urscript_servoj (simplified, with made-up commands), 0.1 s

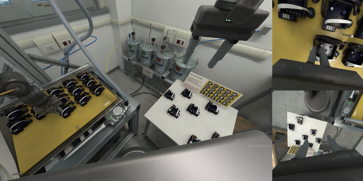R joints 161 36 -112 127 -74 58 -157, 331 -239 1306, 0 0 -100, 42 91 0, 62. L joints 103 58 -124 109 -66 -6 -4, 467 438 913, 7 5 -100, 61 -79 0, 14. Torso joints 776. Base. Head -9 51. Camera 125 -12 1466, 62 -10 -78, -17 -99 0
right: servoj([2.8128, 0.6200, -1.9619, 2.2102, -1.2849, 1.0147, -2.7418])
right: rq_move(112)
left: servoj([1.7933, 1.0144, -2.1640, 1.8985, -1.1434, -0.1023, -0.0686])
left: rq_move(222)
set_torso([0.776])
set_base([0.000, 0.000, 0.0000])
set_head([-0.1658, 0.8949])

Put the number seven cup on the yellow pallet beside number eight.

right: servoj([2.8137, 0.6217, -1.9612, 2.2121, -1.2847, 1.0150, -2.7406])
left: servoj([1.8912, 1.0296, -2.1293, 1.9445, -1.2456, -0.0363, -0.0360])
set_base([0.000, 0.000, 0.0002])
set_head([-0.1676, 0.8944])
